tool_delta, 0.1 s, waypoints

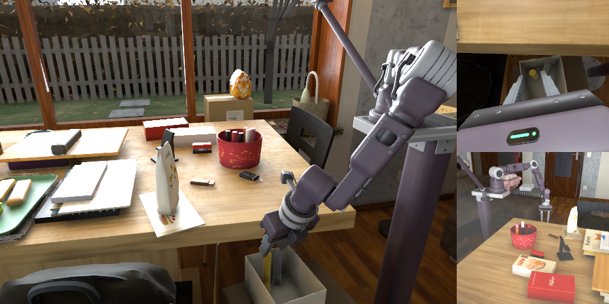R 103 484 597, -19 89 42, 91 0 42, 38. Camera 1211, 0 37 93, 100 1 0

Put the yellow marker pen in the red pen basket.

R498500527500500500500
